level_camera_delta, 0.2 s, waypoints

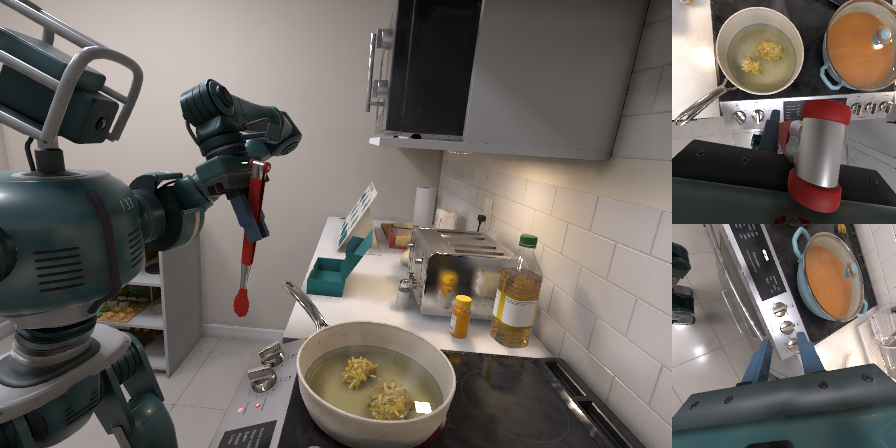R -297 248 100, 60 76 25, 80 -56 -23, 36. L -115 151 527, 40 90 -15, -33 -1 -94, 13. Base. Camera 470, 1 24 97, 100 -6 0

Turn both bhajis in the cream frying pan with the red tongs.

R517490516519507497500 L500500500500500500495 B500500500
